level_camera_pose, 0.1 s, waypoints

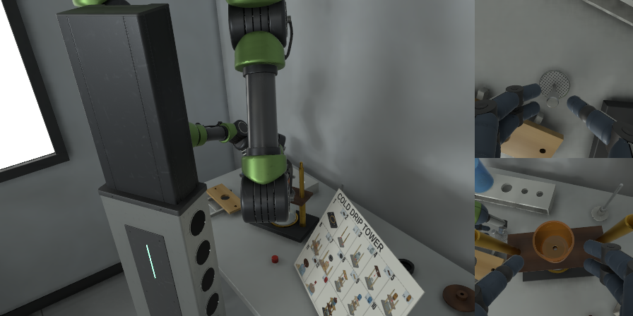R 58 730 1200, 34 82 45, 80 0 -60, 69, tips 0 -44 145, 12 42 147, -12 42 147. L -21 912 1407, -4 100 2, 79 4 -61, 30, tips 0 24 145, 12 -23 147, -12 -23 147. Base. Camera 1690, -5 48 87, 100 10 0
R515683550534582545580500440069t500500500i500500500m500500500 L495728602496600502579504439030t500500500i500500500m500500500 B500500500

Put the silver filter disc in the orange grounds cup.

R515683550535582545580498440068 L495728602497600503579504439028t500499500i500501500m500501500 B500499500
